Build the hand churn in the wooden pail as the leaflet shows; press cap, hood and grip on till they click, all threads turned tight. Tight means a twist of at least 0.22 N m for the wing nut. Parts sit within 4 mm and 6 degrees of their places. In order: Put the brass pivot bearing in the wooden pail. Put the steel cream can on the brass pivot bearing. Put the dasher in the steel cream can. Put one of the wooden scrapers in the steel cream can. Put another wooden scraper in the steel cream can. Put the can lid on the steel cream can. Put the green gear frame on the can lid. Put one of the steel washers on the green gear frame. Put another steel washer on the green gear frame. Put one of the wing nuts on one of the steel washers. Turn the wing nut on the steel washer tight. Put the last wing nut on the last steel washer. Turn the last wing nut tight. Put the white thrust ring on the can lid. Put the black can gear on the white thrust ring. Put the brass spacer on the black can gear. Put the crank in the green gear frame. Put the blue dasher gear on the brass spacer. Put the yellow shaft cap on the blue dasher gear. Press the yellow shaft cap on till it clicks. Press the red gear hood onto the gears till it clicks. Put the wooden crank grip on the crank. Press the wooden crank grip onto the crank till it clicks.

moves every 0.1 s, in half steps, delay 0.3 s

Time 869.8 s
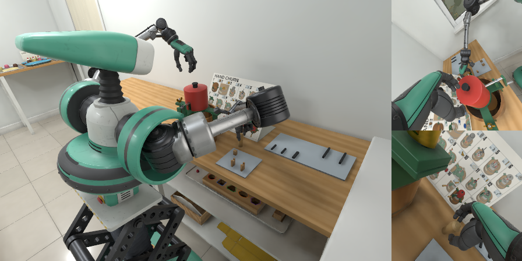C531 R542653478500600499545501589039t515522624i524576625m506575625r490540566l479539559e542566381 L481572511503600502413502550042t515482624i523425625m506424626r490460566l478461559e386557503

Rt500505500i500496500
Rt500504500i500496500m500495500
Rt500504500i500496500m500495500
Rt500504500i500496500m500495500
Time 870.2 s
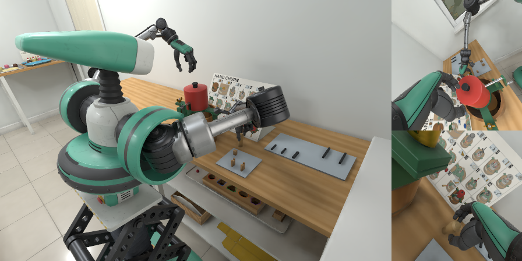C531 R542653478500600499545501589037t515522624i524574625m506573625r490540567l479539560e542566381 L481572511503600502413502550042t515482624i523425625m506424626r490460566l478461559e386557503

Rt500504500i500496500m500495500
Rt500504500i500496500m500495500
Rt500499500i500496500m500501500
Rt500505499i499499500m500498499r500500499
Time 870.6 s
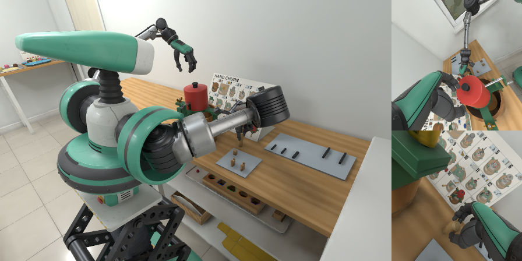C531 R542653478500600499545501589026t515527624i524568625m506567625r490540567l479539560e542566381 L481572511503600502413502550042t515482624i523425625m506424626r490460566l478461559e386557503

Rt501512497i499497499m500495498r500500497l500500498
Rt501517495i499495498m500493497
Rt501512497i499495499m500494498r500500497l501500497
R499500498t501512497i499494499m500493498r500500497
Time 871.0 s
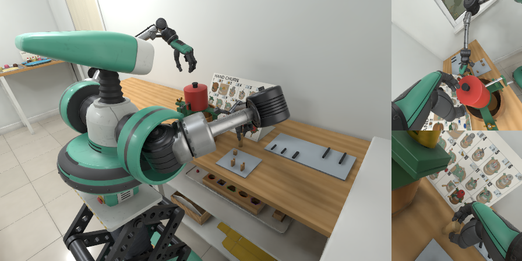C531 R542653478500600499545501589025t515527625i524567626m506566625r490540566l479539559e542566381 L481572511503600502413502550042t515482624i523425625m506424626r490460566l478461559e386557503

Rr500500497l501501497
Ri499493498r500500497
Rt501513496r500500497l500500498
R500496500l500500498
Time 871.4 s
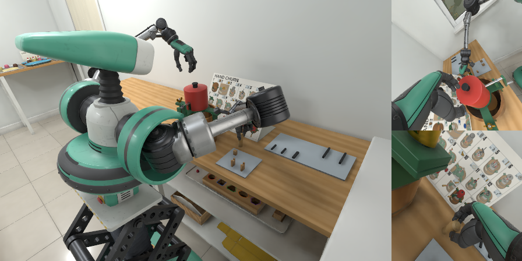C531 R542653478500600499545501589023t515529624i524567625m506565625r490540563l479539556e542566381 L481572511503600502413502550042t515482624i523425625m506424626r490460566l478461559e386557503

R500478500t501514496r500501497l500500498
R496456498502500499500m500493497l500501498
R481434488507500493500
R458430475516498485500t501515496i499493498m500492497r500501499l500501499
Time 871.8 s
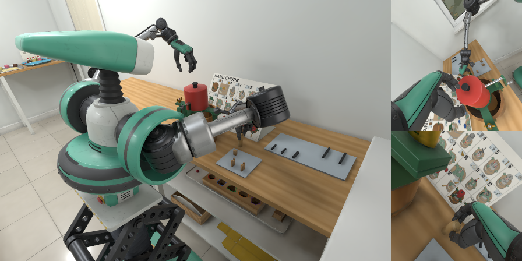C531 R542653478500600499545501589023t515528624i523566625m506565625r490540559l479540554e542566381 L481572511503600502413502550042t515482624i523425625m506424626r490460566l478461559e386557503

R427442456526498477500t501516496l500501499
R401462444533496470500t501517495i499492498r499501499
R384478441539496464500r499501499e509528477
R379488444542496462500e506540510
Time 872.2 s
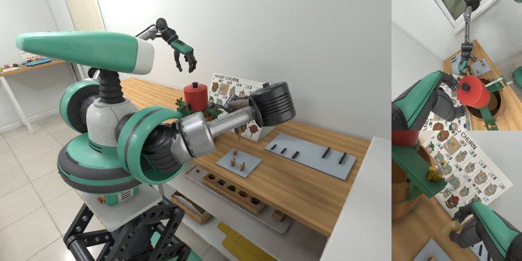C531 R537640475508599507545491589022t515529624i523566625m507565625r490541557l478541551e543561375 L481572511503600502413502550042t515482624i523425625m506424626r490460566l478461559e386557503

R380496448545496462500e499550548
R385500452546494461500e487560581
R387504456546494461500e476586600
R387504460546494461500e461618600
